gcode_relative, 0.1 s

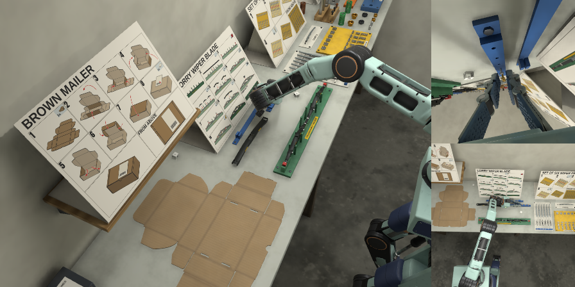R 659 -350 887, 7 -86 -51, 100 8 0, 15. Base. Camera 257 858 1926, 35 -58 -73, -89 -45 -7

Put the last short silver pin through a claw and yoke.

G91 G1 X0.0 Y0.0 Z0.0 A0.0 B0.0 C0.0 S0.0
